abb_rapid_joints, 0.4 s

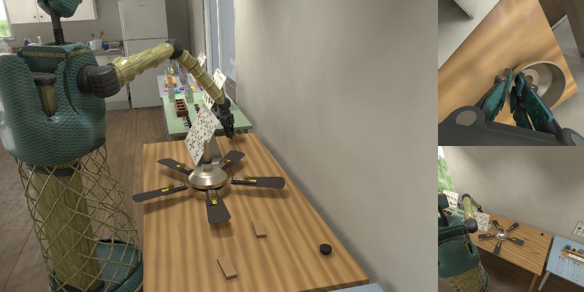R joints 102 4 -23 73 -132 26 58, 876 -467 814, 19 -6 -98, 93 -30 20, 9. Torso joints 788. Base. Camera -1208 -1509 1708, 81 44 -39, 46 -89 -4
MoveAbsJ [101.9,3.6,-22.8,72.8,-131.7,26.1,58.4], vmax, fine, tool0;
g_MoveTo 9.2;
Set_torso [788.4];
Set_base [0.0,0.0,0.0];

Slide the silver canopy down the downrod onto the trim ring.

MoveAbsJ [109.0,1.7,-25.3,81.7,-129.1,26.0,61.2], vmax, fine, tool0;
g_MoveTo 0.0;
